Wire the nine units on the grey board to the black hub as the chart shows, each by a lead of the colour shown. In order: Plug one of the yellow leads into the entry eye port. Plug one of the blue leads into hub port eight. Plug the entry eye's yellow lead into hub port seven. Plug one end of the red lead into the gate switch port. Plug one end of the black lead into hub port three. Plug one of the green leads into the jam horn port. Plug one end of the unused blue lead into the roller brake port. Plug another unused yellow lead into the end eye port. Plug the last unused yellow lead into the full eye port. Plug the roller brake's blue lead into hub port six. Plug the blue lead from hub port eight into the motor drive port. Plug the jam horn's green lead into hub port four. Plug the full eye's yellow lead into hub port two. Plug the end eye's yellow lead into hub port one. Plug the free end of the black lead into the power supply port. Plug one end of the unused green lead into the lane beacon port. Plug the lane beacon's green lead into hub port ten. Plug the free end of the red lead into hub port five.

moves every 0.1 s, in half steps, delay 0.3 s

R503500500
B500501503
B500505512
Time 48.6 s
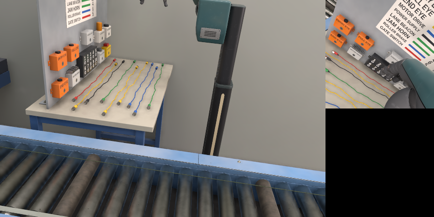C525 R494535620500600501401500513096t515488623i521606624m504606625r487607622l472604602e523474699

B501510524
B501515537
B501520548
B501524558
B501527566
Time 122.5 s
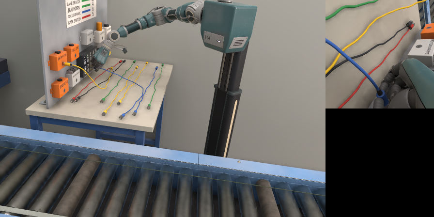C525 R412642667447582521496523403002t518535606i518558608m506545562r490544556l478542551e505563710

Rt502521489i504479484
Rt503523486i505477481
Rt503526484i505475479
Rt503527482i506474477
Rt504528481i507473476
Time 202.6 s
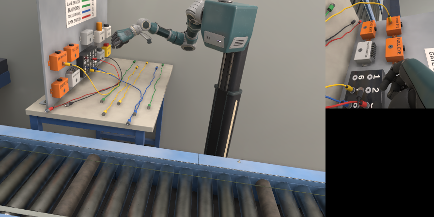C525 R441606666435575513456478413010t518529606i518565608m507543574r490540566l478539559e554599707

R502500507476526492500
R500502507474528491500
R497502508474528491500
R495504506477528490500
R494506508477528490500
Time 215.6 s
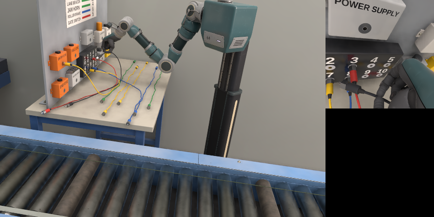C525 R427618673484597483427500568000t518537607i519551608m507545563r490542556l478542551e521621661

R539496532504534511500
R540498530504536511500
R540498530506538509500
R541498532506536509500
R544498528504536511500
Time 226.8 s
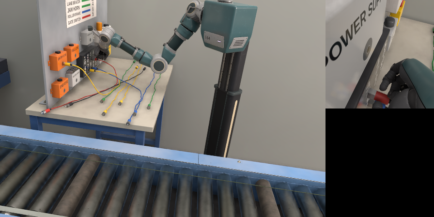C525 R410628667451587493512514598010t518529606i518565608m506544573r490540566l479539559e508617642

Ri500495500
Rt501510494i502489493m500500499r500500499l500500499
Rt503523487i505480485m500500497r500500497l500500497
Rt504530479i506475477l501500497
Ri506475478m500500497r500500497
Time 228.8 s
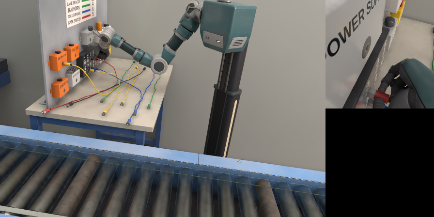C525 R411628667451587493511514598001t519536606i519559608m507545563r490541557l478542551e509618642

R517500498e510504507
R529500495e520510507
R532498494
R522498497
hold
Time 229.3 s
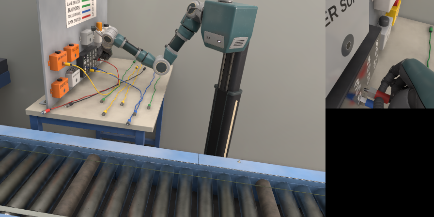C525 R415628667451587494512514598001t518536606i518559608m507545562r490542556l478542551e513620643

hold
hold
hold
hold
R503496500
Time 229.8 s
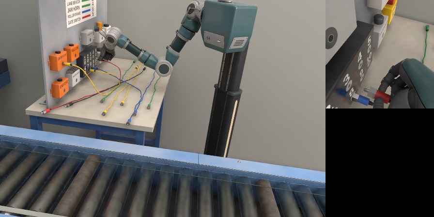C525 R419628667451587493511514598001t518536606i518559608m507545562r490542556l478542551e515621642

hold
hold
hold
hold
hold
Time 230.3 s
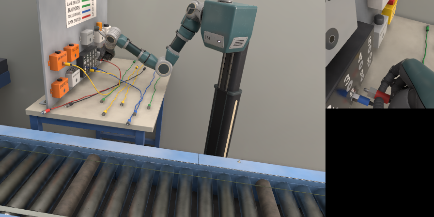C525 R419628667451587493511514598001t518536606i518559608m507545562r490542556l478542551e515621642

hold
hold
hold
hold
hold
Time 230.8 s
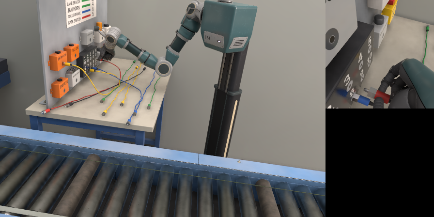C525 R419628667451587493511514598001t518536606i518559608m507545562r490542556l478542551e515621642

hold
hold
hold
hold
hold
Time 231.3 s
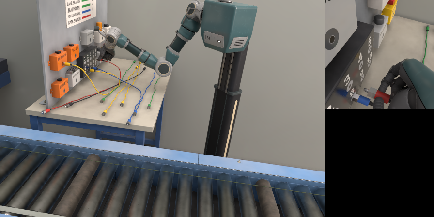C525 R419628667451587493511514598001t518536606i518559608m507545562r490542556l478542551e515621642

hold
hold
hold
hold
hold
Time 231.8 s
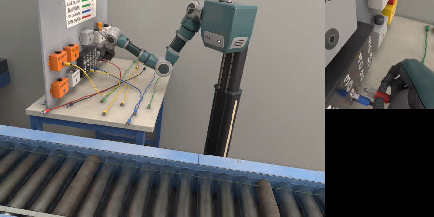C525 R419628667451587493511514598001t518536606i518559608m507545562r490542556l478542551e515621642

hold
hold
hold
Rt503527479r500501499
hold
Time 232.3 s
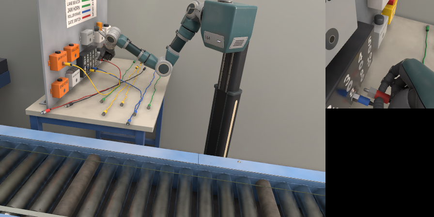C525 R419628667451587493511514598001t518536606i518559608m507545562r490542556l478542551e515621642

hold
hold
hold
hold
hold
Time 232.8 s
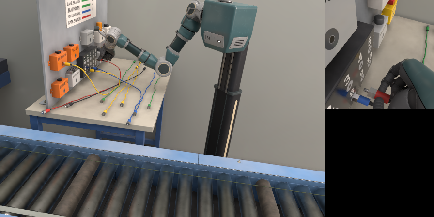C525 R419628667451587493511514598001t518536606i518559608m507545562r490543556l478542551e515621642

hold
hold
hold
hold
hold
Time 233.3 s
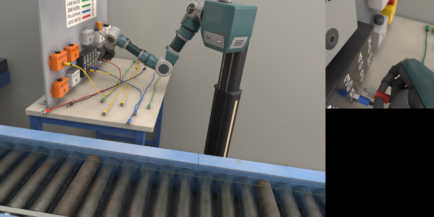C525 R419628667451587493511514598001t518536606i518559608m507545562r490543556l478542551e515621642

hold
hold
hold
hold
hold
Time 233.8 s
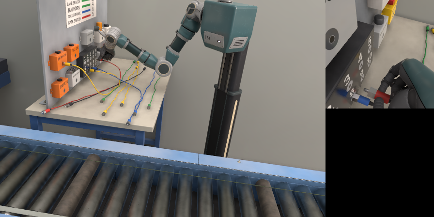C525 R419628667451587493511514598001t518536606i518559608m507545562r490543556l478542551e515621642

R516496509
R530492523
R548490549500500497500
R557488571501500496500
R554490587501500496500e527508551
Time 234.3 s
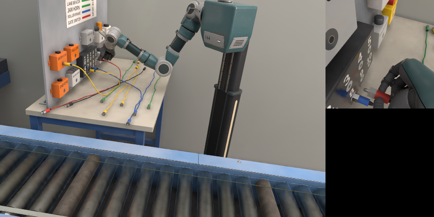C525 R420627668451587493512514598001t518536606i518559608m507545562r490543556l478542551e517622643

R542492593501500496500e520502556
R530496599501500496500
R524500601504500495500
R521504601
R521504601502500497500
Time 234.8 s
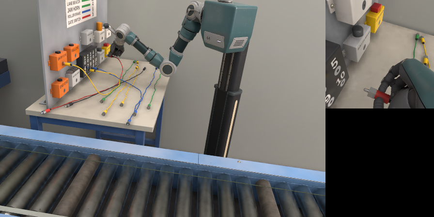C525 R432626688454589494512513598001t518536606i518559608m507545562r490543556l478542551e523623655

R521506601502500497500
R522510600502500497500e512488554
R525514599504498498500
R525514599504498498500
R526518598504500498500
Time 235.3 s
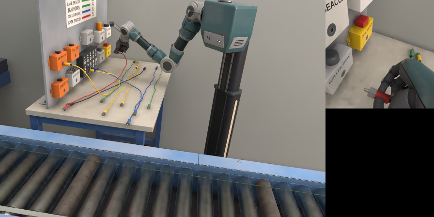C525 R437627715457590495512511599001t518536606i518559608m507545562r490543556l478542551e525621668

R522520597506500499500
R508528594506498499500
R492532592506498499500
R469540580506498499500e472464544
R453542565506500499500
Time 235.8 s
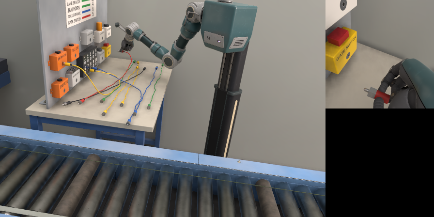C525 R442633741459591498511507599001t518536606i518559608m507545562r490543556l478542551e528617679

R455530539506500499500
R471516515503500500500
R483506502
R490504500
hold
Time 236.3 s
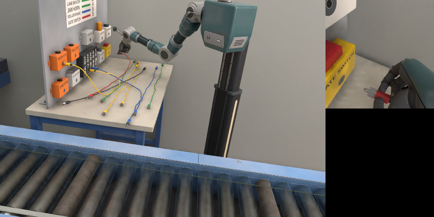C525 R433642758460591500509504599001t518536606i518559608m507545562r490543556l478542551e520610686

hold
hold
Ri508470473
hold
hold
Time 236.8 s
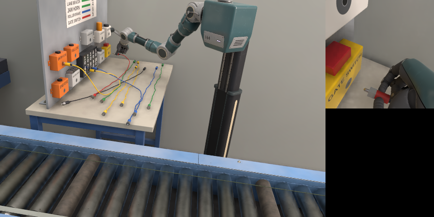C525 R431643758460591500509504599001t518536606i518559608m507545562r490543556l478542551e519609686

hold
hold
hold
hold
R490498500500500497500
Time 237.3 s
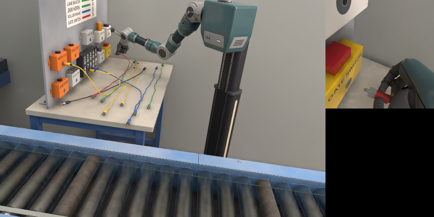C525 R431643758460591501510504599001t518536606i518559608m507545562r490543556l478542551e519609686

R479498501
R470496503501502496500
R474498501499502494500
R484496501501502496500
hold
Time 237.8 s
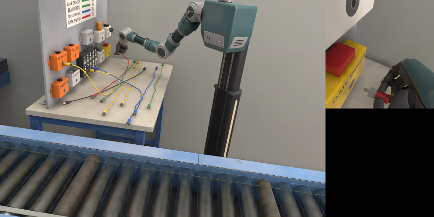C525 R428643759461592500510504599001t518536606i518559608m507545562r490543556l478542551e514606687

hold
hold
hold
hold
R501498498
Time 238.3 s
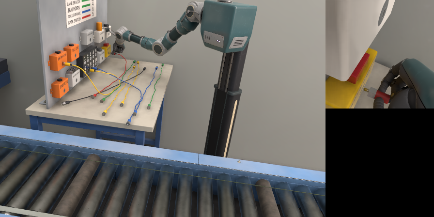C525 R425643759463593501511503599001t518536606i518559608m507545562r490543556l478542551e511604687

R497498498
R494498498
R493498500
R493498500
R491498498
Rt503526480
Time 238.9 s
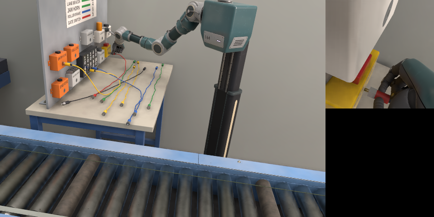C525 R424643759464593501511503599001t518536606i518559608m507545562r490543556l478542551e510603687

R494496498
R497496498
hold
hold
hold
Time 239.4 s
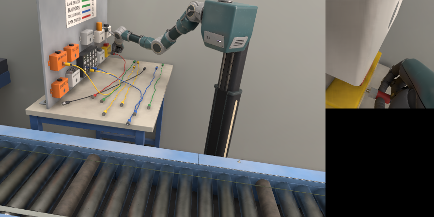C525 R423643759464593501511503599001t516536606i518559608m507545562r490543556l478542551e509602688

R494496495
R488496496
R485496496
R482496497
R482498494
R480498493
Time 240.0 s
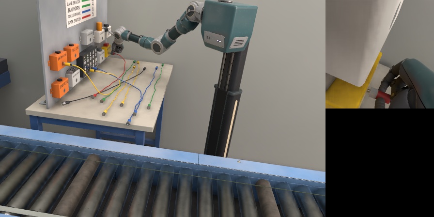C525 R423643759464593501512503599001t516536605i518559608m507545562r490543556l478542551e508601688

R480496493t507525482
R484496495500498500500
Rt507526479i507470476
hold
hold
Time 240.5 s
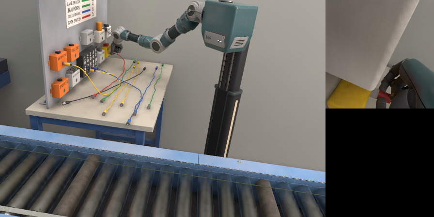C525 R421643759464593501512503599000t515537605i518560608m507545562r490543556l478542551e507600688

R494498501t504515491i504482490
R502498504t500500501i500499500
R503498502t500499500i500501500
Rt500499500i500502500
R502500497t500498499i500502500
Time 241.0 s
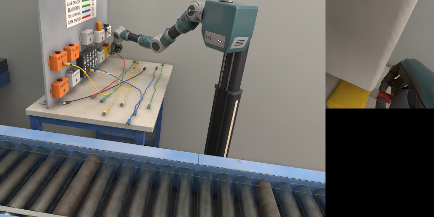C525 R421643759463593501511503599001t515536605i518559608m507545562r490543556l478542551e507600688

R505496496t500497500i499502500
R512490497t500496500i499503500
R518480496t500498500i500502500
R522470497t501498501m500499505r500499502l500499503
R524464498t502499501m500499506r500498506
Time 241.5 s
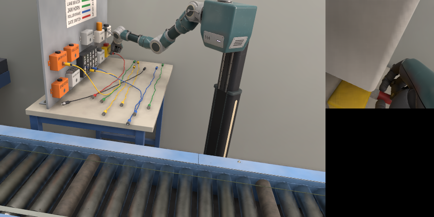C525 R422642759464593501511503599007t515532605i518563608m507545562r490543556l478542551e508601688

R517474498t502499501i500499500m500500506r500499504l501498506
Rt502499501m500500506r500499503
Rm500500505r500498504l500500503
Rm500499504l500500502
Rm500500502
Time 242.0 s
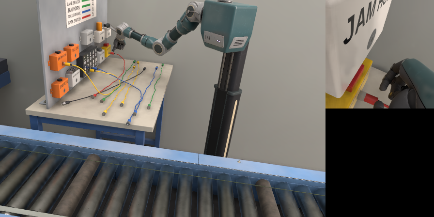C525 R426636759463593501511503599009t517530606i518564608m507544570r490541561l479539557e512603688

Rr500500502
R507490498t500498500i500503500r500501501l501500501
R515474497500496500500r500501501
R525464497502488497500t500498500r500501501
R534460495504476491500
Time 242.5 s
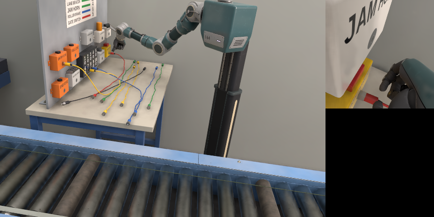C525 R426636759464593501511503599010t517529607i518564608m507544574r490539565l478539559e512603688

R539462495506468489500
R543466493508466489500e546506525
R547470491508466489500
R551468489508466489500
R553470487510466490500
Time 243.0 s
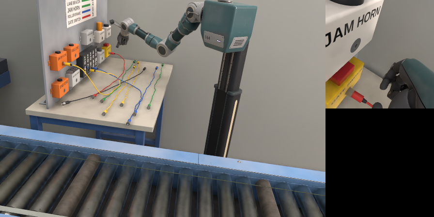C525 R434627758470595498490499599013t517527607i518567608m507544574r490540566l479539559e521606692

R555472487511466488500
R557474485513466490500
R559474482514468488500
R560478480514468488500
R560480478516468489500
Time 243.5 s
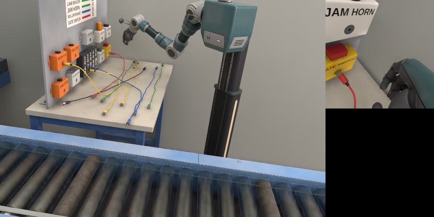C525 R448620755480598501460491591013t517527607i518567608m507544574r490540566l479539559e536608696

R557484475518470489500
R555488471520472487500e568498507
R550492468521474486500
R547498468521474486500
R542504464522476484500
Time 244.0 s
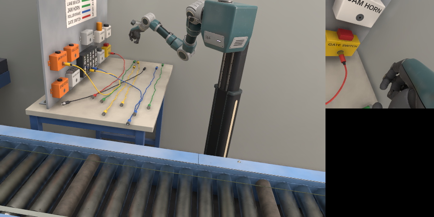C525 R463616750489599513436483575013t517527607i518567608m507544574r490540566l479539559e554609697

R539508462523478483500
R533514460526480482500
R529520462526480482500
R524528463526482479500
R518536466526484479500
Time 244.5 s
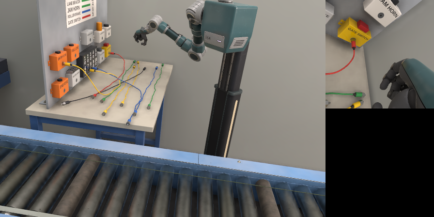C525 R475617742498595532419480555013t517527607i518567608m507544574r490540566l479539559e570609695

R514544468527486478500
R513548473525488477500
R511550476525488477500
R509552479524490475500e506498499
R507554480525490474500
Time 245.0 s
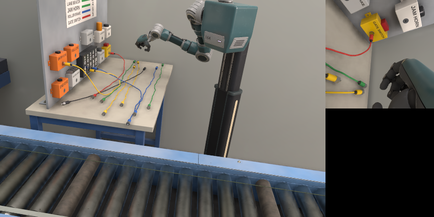C525 R480626735510583554409485539013t517527607i518567608m507544574r490540566l479539559e578608692

R506554482523490473500
R508554483519492479500
R510550487511496488500
R509538492
R504518495
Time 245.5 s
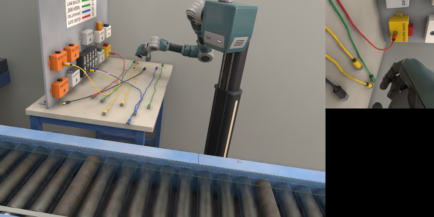C525 R482640731521567572404498529013t517527607i518567608m507544574r490540566l479539559e579609691

hold
hold
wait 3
R500500497
hold
hold
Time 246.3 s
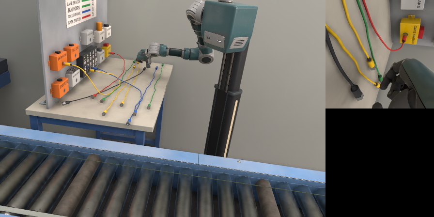C525 R483645730521565573404500529013t517527607i518567608m507544574r490540566l479539559e580610689

hold
R499532502500492500500
R497562508500484500500
R501566508500486500500
R500544503500494500500
R500522497
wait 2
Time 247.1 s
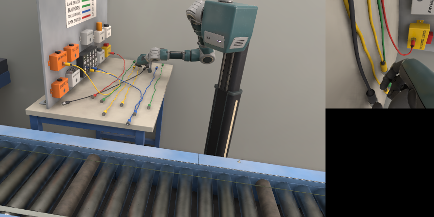C525 R483655732516565574402500521013t517527607i518567608m507544574r490540566l479539559e581610688

hold
R501498496t500505500i500495500
R502496494
Ri501495500
Ri501495500
Ri501495500
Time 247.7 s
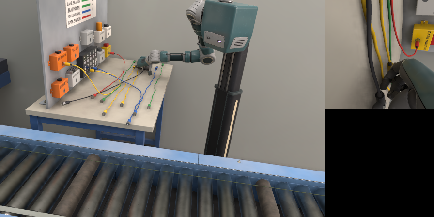C525 R483657731516565574402500521010t517530606i517565608m507544574r490540566l479539559e581611687

Rt500501500i500494500
Rt500500499i500497498
Rt501506497i501493496m500500498r500500498l500500498
Rt502512494i503489493m500500497r500500497
Rt502513494i503488494m500500497l501500497
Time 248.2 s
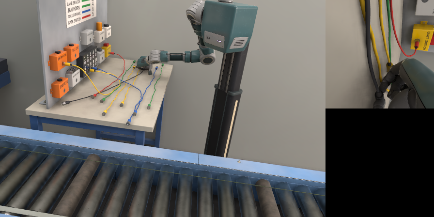C525 R483657731516565574402500521004t517532607i518559609m507544574r490540566l479539559e581611687

Rm500500497r500500497
Rm500500497r500500497l501500498
Ri496489494m500500497l500500498
Rm500500497r500500497l500500498
R502504497t503518490i498484489m500500497l500500498
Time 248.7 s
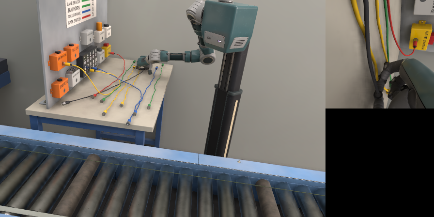C525 R483655732515565574402499521002t517533606i525557608m507544570r490540562l479540556e581610687

R500490503t505528480i505474478m500500497r500501498l500501498e499490514
R501478506t505532475i507471474r500501498l500501498
R503474510m500501498
R509478522m500501498r500501498l500501499
R516484538l500501499
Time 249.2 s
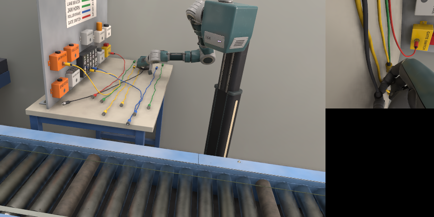C525 R483655732516565574402500521003t517533607i518558609m507544565r490540559l479540553e582609689

R521490551i507469473
R524494558r499501499
R524498561
R524502561
R524506558
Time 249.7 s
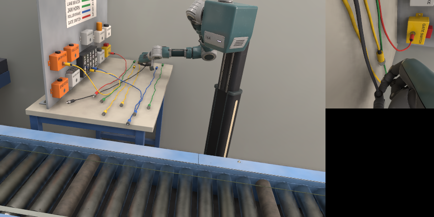C525 R486651741516565574402500521002t517535607i518560609m507545563r490541557l478542551e585604694

R521512549
R516512538
R509512522
R503510510
R502506501
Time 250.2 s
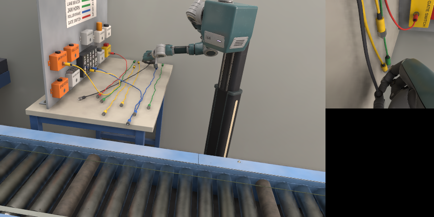C525 R492653756516565574402500521002t517535607i518560609m507545563r490542556l478542551e587599697

hold
hold
hold
hold
hold
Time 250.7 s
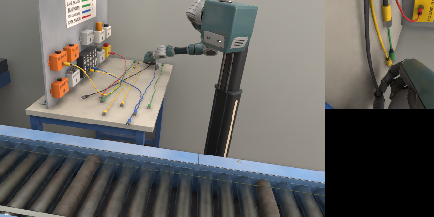C525 R493655758516565574402500521002t517535607i518560609m507545563r490542556l478542551e587599697

hold
hold
R500500497t504527480i506472478r500501500
R500502497t501513493i502486493
Rt500499500i500500501r500499500
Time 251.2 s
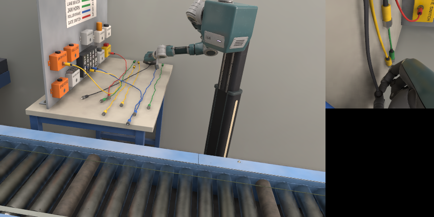C525 R493655758516565574402500521002t517535607i518560609m507545563r490542556l478542551e587599697

Ri500502500r500499500
R500494497t500498500i500503500
R500486497t500498499i500503499
R500470497t500495499i500504499m500500501
R500458497t500493500i499506499m500499505r500499502l500498504e506474522
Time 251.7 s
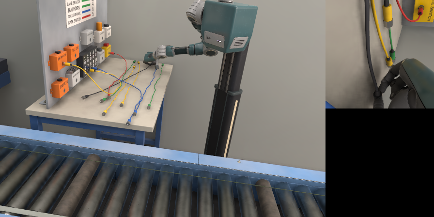C525 R493655758516565574402500521004t517534607i518561610m507545563r490542556l478542551e587600697

R501468498t500495500i499504499m500498507r500499506l500499503
Rm500498508l501497504
Rm499500506l501499504
Rr500500502l501499504
Rm500501502r500500502
